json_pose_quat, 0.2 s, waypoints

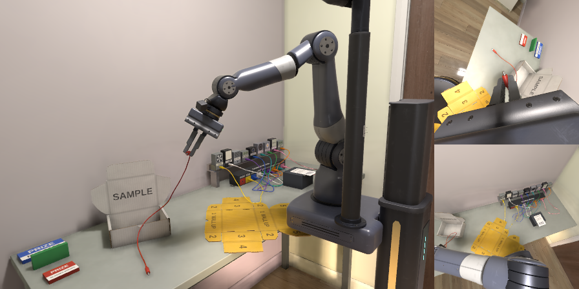R 317 454 342, 28 46 -84, 70 51 51, 10. Base. Camera -400 1043 549, 70 -69 -20, -71 -70 -4
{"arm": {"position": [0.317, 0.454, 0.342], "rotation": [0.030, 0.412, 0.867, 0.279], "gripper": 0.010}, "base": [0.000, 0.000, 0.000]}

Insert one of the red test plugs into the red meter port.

{"arm": {"position": [0.320, 0.401, 0.354], "rotation": [0.026, 0.480, 0.829, 0.285], "gripper": 0.000}}
